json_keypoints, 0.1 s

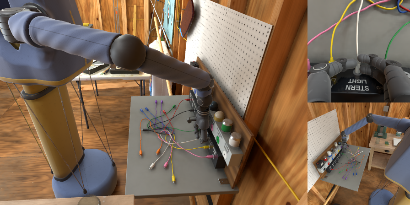R 923 -87 52, 6 2 -100, -32 95 0, 2, tips 0 -15 160, 15 6 161, -15 13 161. Base. Camera 875 -968 837, -21 81 -54, 97 26 1
{"arm": {"points": [915.8, -90.2, 172.0, 926.5, -97.8, 52.2, 919.4, -76.7, 52.3], "thumb": [0.0, -15.4, 159.6], "index": [15.2, 5.8, 161.2], "middle": [-15.2, 12.8, 160.8]}, "base": [0.0, 0.0, 0.000]}

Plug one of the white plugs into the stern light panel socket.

{"arm": {"points": [922.9, -88.3, 172.7, 933.8, -94.6, 52.9, 927.5, -75.6, 53.0], "thumb": [0.0, 5.3, 145.5], "index": [15.2, -11.2, 150.0], "middle": [-15.2, -5.5, 150.1]}, "base": [-0.1, 0.0, 0.000]}
